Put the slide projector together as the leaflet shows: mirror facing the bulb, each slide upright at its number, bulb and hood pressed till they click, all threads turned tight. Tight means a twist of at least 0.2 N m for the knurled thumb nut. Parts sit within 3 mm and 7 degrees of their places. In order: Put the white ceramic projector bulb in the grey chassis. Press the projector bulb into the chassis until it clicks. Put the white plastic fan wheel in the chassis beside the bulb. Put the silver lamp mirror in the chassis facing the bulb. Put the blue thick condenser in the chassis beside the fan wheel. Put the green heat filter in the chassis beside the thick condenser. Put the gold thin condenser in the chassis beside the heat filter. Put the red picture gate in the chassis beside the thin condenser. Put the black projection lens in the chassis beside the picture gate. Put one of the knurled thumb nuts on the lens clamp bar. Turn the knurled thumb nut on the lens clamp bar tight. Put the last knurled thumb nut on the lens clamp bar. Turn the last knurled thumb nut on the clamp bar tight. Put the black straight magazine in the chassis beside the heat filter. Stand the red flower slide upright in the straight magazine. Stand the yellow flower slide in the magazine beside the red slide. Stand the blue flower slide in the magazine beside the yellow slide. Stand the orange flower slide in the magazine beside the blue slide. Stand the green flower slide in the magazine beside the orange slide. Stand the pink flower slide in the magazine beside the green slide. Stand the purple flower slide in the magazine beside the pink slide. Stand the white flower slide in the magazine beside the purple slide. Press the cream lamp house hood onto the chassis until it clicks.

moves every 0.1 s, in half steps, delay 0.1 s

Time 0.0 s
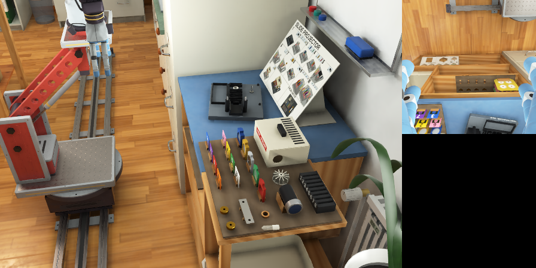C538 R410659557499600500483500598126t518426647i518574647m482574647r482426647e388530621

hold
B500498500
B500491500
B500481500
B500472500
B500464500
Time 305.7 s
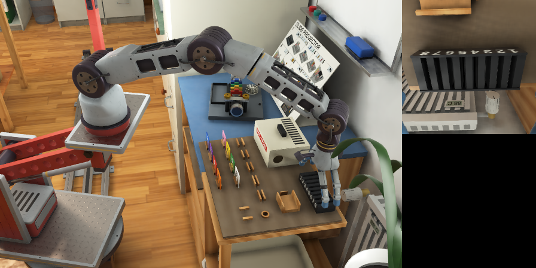C538 R586718466500600500483500599126t519410636i518590637m482590637r482411637e504622499

R500524500r500499499
R500524500500500500500t500501500i500501499m500501499
R500516500
hold
hold
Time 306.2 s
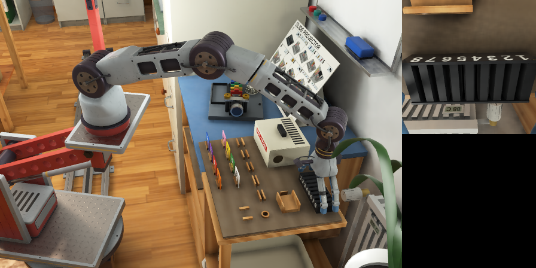C538 R586724466500600500483500598126t519410636i518590636m482590636r482410636e505625499

hold
Rt500502502i500497502m500497502r500503502
Rt500506505i500494505m500494505r500507505
Rt500509507i500491507m500490507r500510507
Rt500510506i500489507m500489507r500511507
Rt500501501i500497502m500497502r500502501
Rt500504501i500491503m500491503r500507503
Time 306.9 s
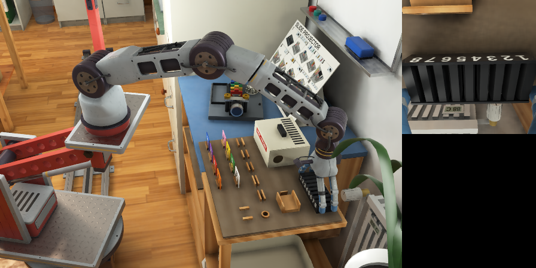C538 R586723466500600500483500598126t519418642i518583642m482583642r482418642e505624499

Rt500510503i500483506m500483506r500516505
Rt500514505i500479507m500479507r500521507
Rr500521507
Ri500480507m500480507
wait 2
R500476500
R500448500
R502430500
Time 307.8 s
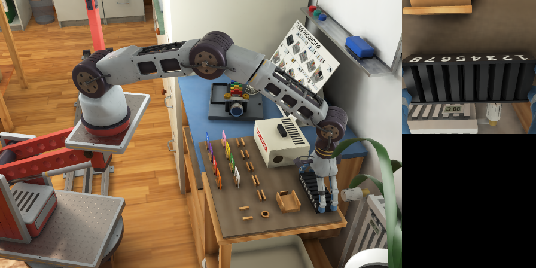C538 R585722466500600500483500598126t519419642i518581642m482581642r482419642e505624499

R502428500
R500424500
R497422505
R488426526
R476434552500502500500
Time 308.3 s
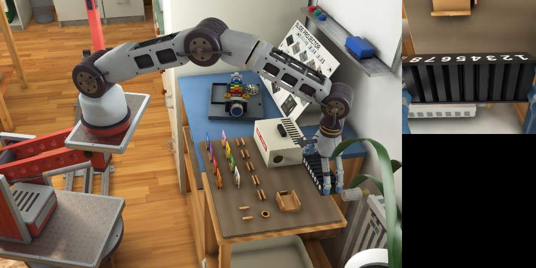C538 R585702466500600500483500599126t519419642i518581642m482581642r482419642e501614501

R458458585500504500500
R446484609500506502500
R440496623500506502500
R438500625500506500500
R438500625500506500500
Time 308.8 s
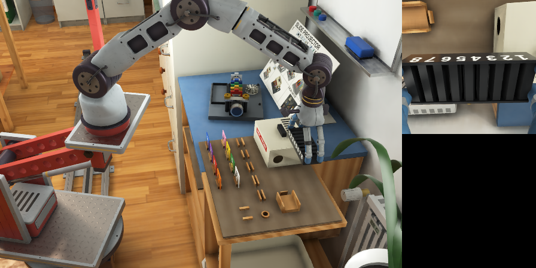C538 R574693490500600499486501599126t519419642i518581642m482581642r482419642e491592514

R438500623502506502500
R440500623502506502500
R440500623500506502500
R440500625500506502500
R438500625502506500500
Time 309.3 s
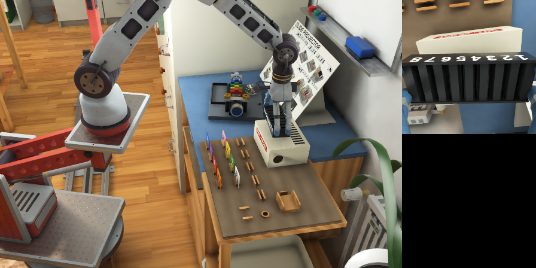C538 R558694524500600499492501600126t519419642i518581642m482581642r482419642e480578531

R438500623502506500500
R438500623502506502500
R440500625500506502500
R440500625500506502500
R440500623502506502500
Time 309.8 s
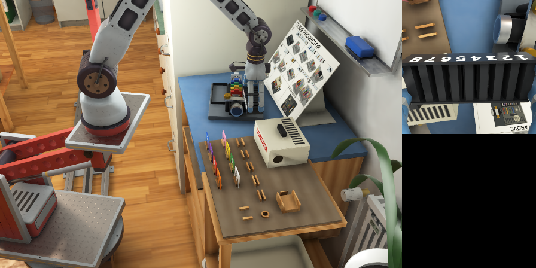C538 R541694557500600499498501600126t519419642i518581642m482581642r482419642e470571547

R438500623502506502500
R438500623502506500500
R440500625502506500500
R440502623500504502500
R443510616500504502500
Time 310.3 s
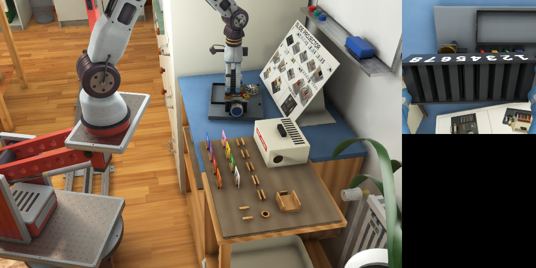C538 R523694594500600499504501600126t519419642i518581642m482581642r482419642e460568564

R457536590502504502500
R472560557
R488572526
R495566509502502500500
R500550500
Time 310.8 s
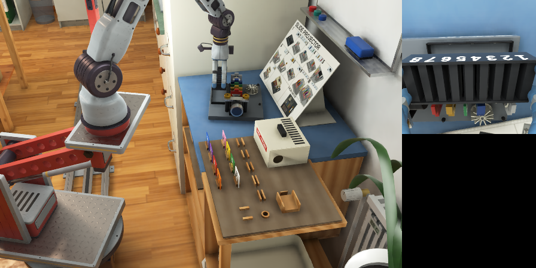C538 R515707612499600499507501600126t519419642i518581642m482581642r482419642e465575575

R500532498500500500500
R502520498
R502514500
hold
R500502500
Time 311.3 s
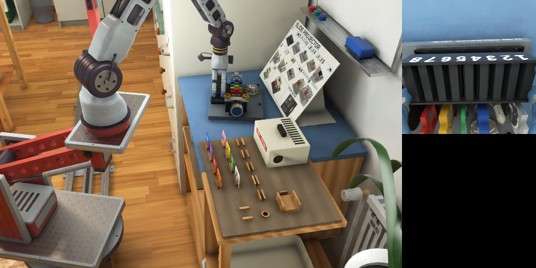C538 R515715611499600500507501600126t519419642i518581642m482581642r482419642e468578577

hold
hold
R500502500t500513505i500481507m500481507r500521507
R500506500502498498500
R500508500501498496500
R500508500
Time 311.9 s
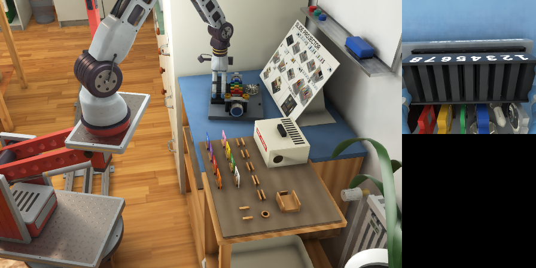C538 R515716611500600500506500600126t519419642i518582642m482581642r482419642e468578578

R500510500
R500510500
R500510500
R500510500
R500510500
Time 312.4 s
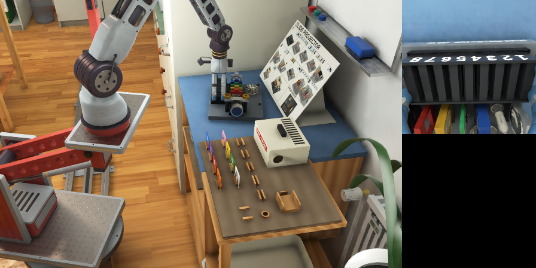C538 R515719611501600500506500600126t519419642i518582642m482581642r482419642e469580579

R500510500
hold
R500502500
hold
hold
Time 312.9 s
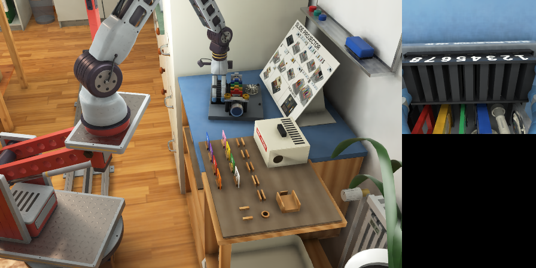C538 R515720612501600500506500600126t519419642i518582642m482581642r482419642e470581579

Rt500510504i500486506m500486506r500515506
R500502500t500503501i500495502m500495502r500505502
Rt500499500i500500499m500500499r500499500
Rt500499500i500500499m500500499
Rt500499500i500501500m500501500r500500499
Rt500500499i500501500m500501500r500500499
Rt500498497i500503498m500503498r500498497
Rt500495496i500504497m500504497r500494496
Rt500495497m500504497
hold
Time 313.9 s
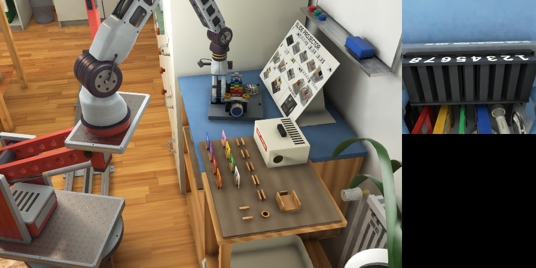C538 R515720612501600500506500600126t519415639i518586639m482586639r482415638e470581579

R500496500t500498499r500499500
R500484500
R500470500m500501500
R500466500
R500470500
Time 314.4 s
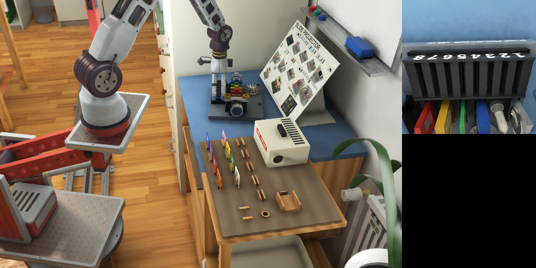C538 R515717611501600500506500600126t519411637i518588637m482589637r482411637e468579578

R500482500
Ri500501500
hold
hold
R500476500t500503502i500496502m500495503r500503502
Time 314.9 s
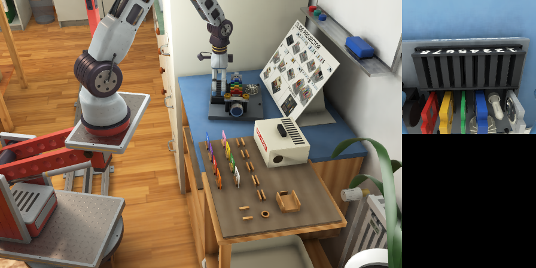C538 R515713611501600500506500600126t519411637i518589637m482589637r482412637e466577577

R500450500t500507505i500492505m500491506r500506505
R500430498t500510507i500489507m500489507r500509506
R498428490500502500500t500511507i500489507m500488507r500511507
R498436458500514500500t500510505i500488505m500488504r500512505
R496454420500526502500t500509503i500488503m500488503r500512504
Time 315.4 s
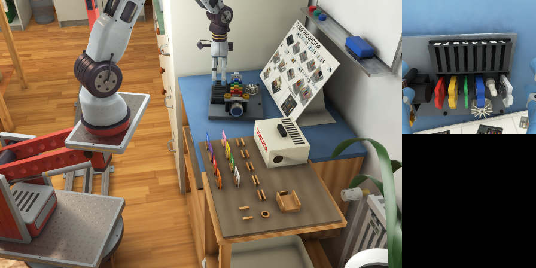C538 R515698610502600500508499600126t519423645i518578645m482577645r482422644e459570571

R493478388500536502500t500507501i500489501m500490501r500510502
R490500370498542500500t500505500i500491500m500491500r500509500
R491512362498546500500t500504500i500491500m500490500r500510500
R491512360498546500500t500505500i500490500m500490500r500510500
R491512360498546502500t500508500i500489500m500489500r500510500
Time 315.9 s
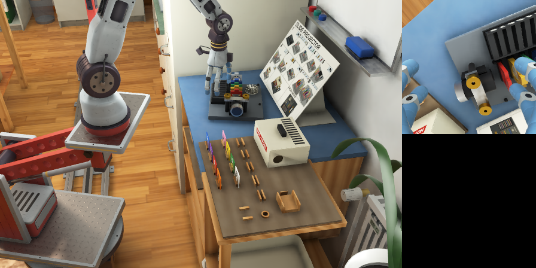C538 R512695573501600500547499588109t519434647i518559647m482558647r482440647e453562552

R491512362498546500500t500509500i500489500m500489500r500511500
R493514361498546500500t500510500i500489500m500489500r500511500
R491512360498546500500t500509500i500489500m500489500r500512500
R491514360498544500500t500509500i500489500m500488500r500512500
R493512359498544500500t500509500i500488500m500488500r500512500
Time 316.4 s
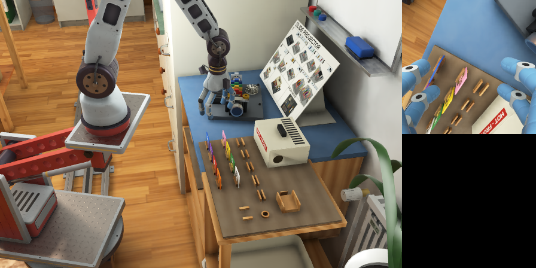C538 R510699536500600500579499561078t519449647i518542647m482541647r482457647e452561537

R493514359498546500500t500509500i500488500m500488500r500511500
R491514360498546500500t500509500i500488500m500488500r500511500
R492512366498544500500t500509500i500488500m500488500r500512500
R493514378498540500500t500510500i500488500m500488500r500512500
R497522415498528500500t500510500i500488500m500489500r500512500
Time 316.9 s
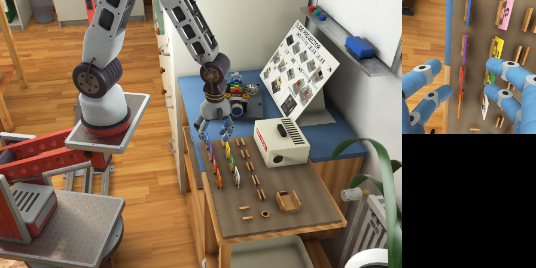C538 R507702503500600501596500527049t519462647i518527647m482525647r482472647e454562523

R499530454498514500500t500511500i500493500m500494500r500511500
R501522482t500511500i500495500m500495500r500505500
Rt500511500i500496500r500504500
Rt500511500i500497500
Rt500503499i500495498m500495498r500506498
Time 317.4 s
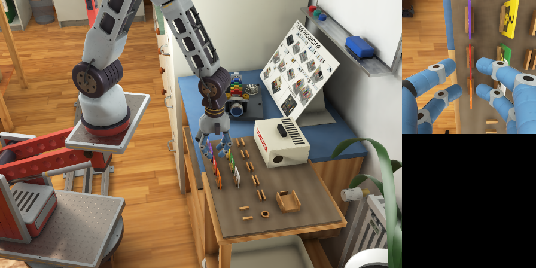C538 R506706494500600500598500518021t519479647i518516647m482516647r482483647e458565516

R500502500t500501500i500499500m500499500r500501500
R502516502t500502500
R502530502t500505499i500496499m500496499r500504499
R502534502t500501500i500501500m500501500r500499500
R502532502t500501500
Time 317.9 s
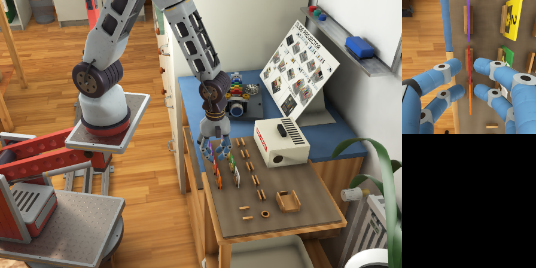C538 R507711494500600500598500518012t519485646i518512646m482512646r482488646e462568515

R500530502
R500524500
R500512500
hold
R500500500
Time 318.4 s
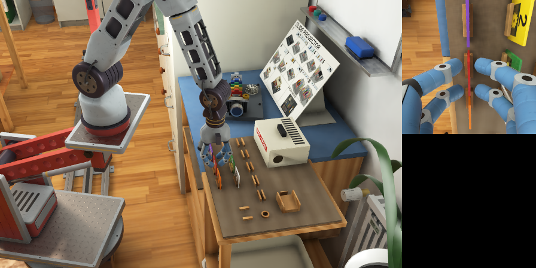C538 R507716495500600500598500518014t519485646i518515646m482515646r482485646e466571513

hold
Rt500501500i500499500m500499500r500501500
Rt500505500i500496500m500495500r500504500
hold
Rt500505500i500496500m500495500r500504500
Rt500505500i500496500m500495500r500504500
Rt500505500i500496500m500495500r500504500
Rt500504500i500496500m500495500r500504500
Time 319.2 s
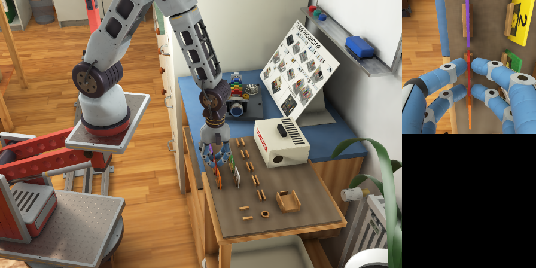C538 R507716495500600500598500518003t519492646i518510646m482509647r482490646e466571513

Rt500499500i500501500m500500499r500505500
Rt500503499i500496499m500495498r500503499
Rt500507496i500491496m500490495r500507496
Rt500507497
hold
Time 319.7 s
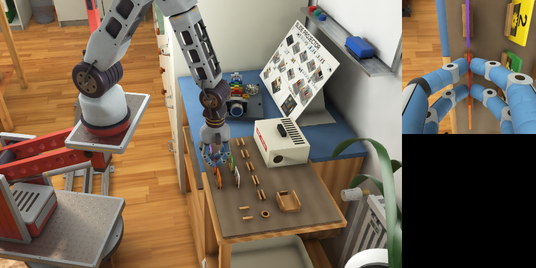C538 R507716495500600500598500518000t519493647i518508646m482507647r482492646e466571513

Rr500507497
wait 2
R500476500
R500450500
R501432504
R502430512500496500500
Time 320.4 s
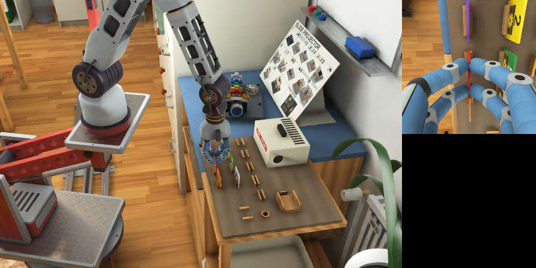C538 R507711495500600500598500518000t519493647i518508646m482507646r482492646e462568515

R503432544500486500500
R505442582500476502500
R507460612500468502500
R508478628500464500500
R509486636502460500500
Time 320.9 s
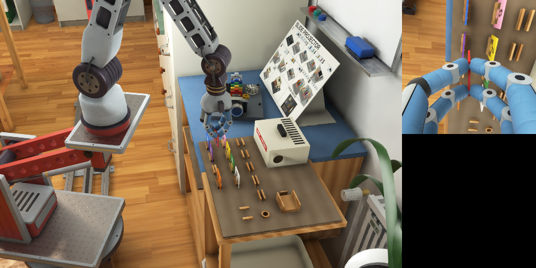C538 R508695510500600499594500533000t519493647i518508646m482507646r482492646e449560527

R507486639502460502500
R509486638502460502500m500492497
R509484638502460500500
R509484636502460500500
R509486636502460500500
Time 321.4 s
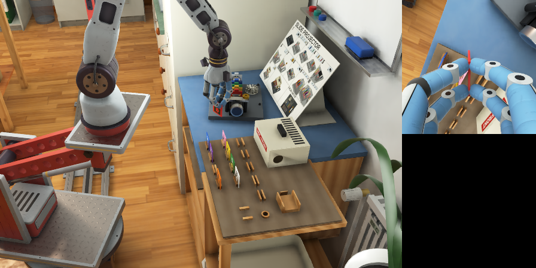C538 R511691547500600499576501565000t519493647i518508646m482507646r482492646e447559541

R509486638502460500500
R509486638502460500500
R509486638502460502500
R509486638502460502500
R509486638502460502500
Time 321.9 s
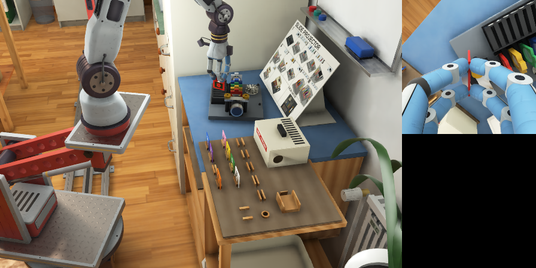C538 R513686587500600499544501590000t519493647i518508646m482507646r482492646e450562558

R509486636502460500500
R508492634502460500500
R507502624502464500500
R508532590502474500500
R504560552502484500500
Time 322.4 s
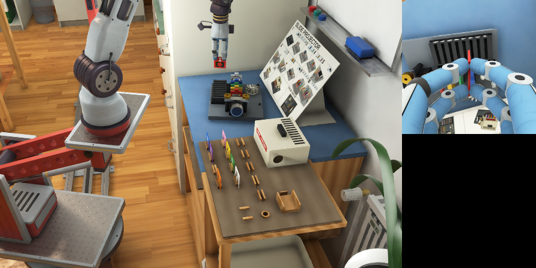C538 R516684619500600499513501599000t519493647i518508646m482507646r482492646e454568571

R503572522
R499568506
R500550500
R500532500
R500520500
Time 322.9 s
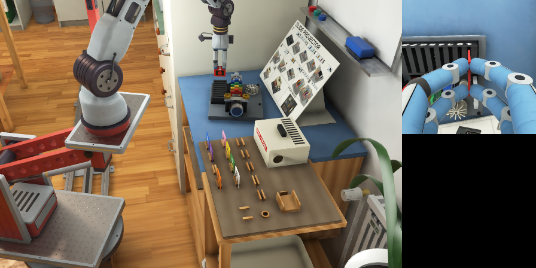C538 R516700626500600500506500600000t519493647i518508646m482507646r482492646e462576581

R500516498
hold
R500502500
hold
hold
hold
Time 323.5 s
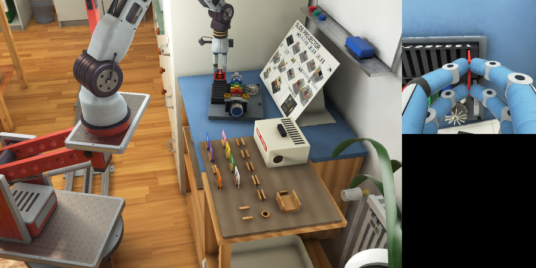C538 R516703626500600500506500600000t519493647i518508646m482507646r482492646e463577581

R498500498502496490500
R493502497503492479500
R491504497501494480500
R494508499500498486500
R494508501501500492500
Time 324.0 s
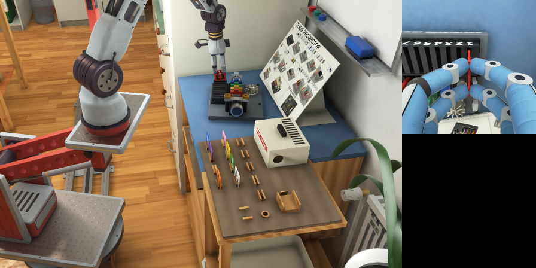C538 R515704626513599501502499600000t519493647i518508646m482507646r482492646e459574581

R496508501
R498506500
R496502501
R496502501500500502500
R500502500501500504500
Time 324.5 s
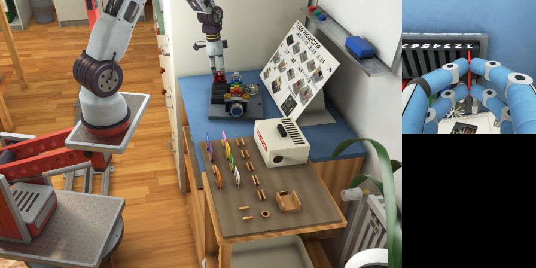C538 R514705626514599502502498600000t519493647i518508646m482507646r482492646e458574581

R506504499500500512500
R512504498501500518500
R512508498501500518500
R506508501502500512500
R504510501501500506500
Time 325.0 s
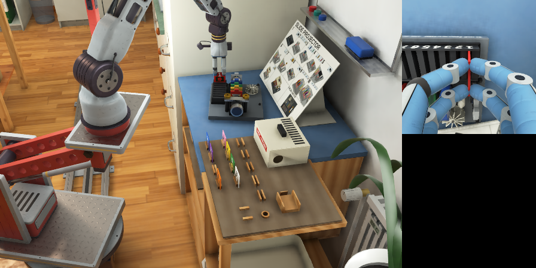C538 R516707626503600502502498600000t519493647i518508646m482507646r482492646e463577581

R502510500
R502510500
R500508500
R500510500
R500512500
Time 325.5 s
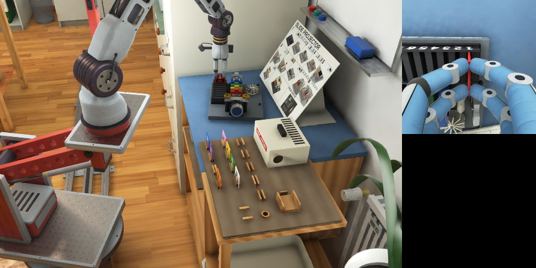C538 R516709626501600502502498600000t519493647i518508646m482507646r482492646e465579582

R500512500
R500510500
hold
hold
hold
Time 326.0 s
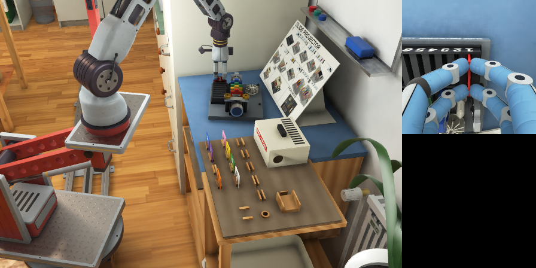C538 R516712626501600502502498600000t519493647i518508646m482507646r482492646e466580583

Rt500504498i500495497m500496498r500505498
Rt500501500i500499500m500499500r500501500
Rt500499500i500501500m500501500r500499500
hold
Rt500499500i500501500m500501500r500499500
Rt500499500r500499500
Rt500496500i500504500m500504500r500496500
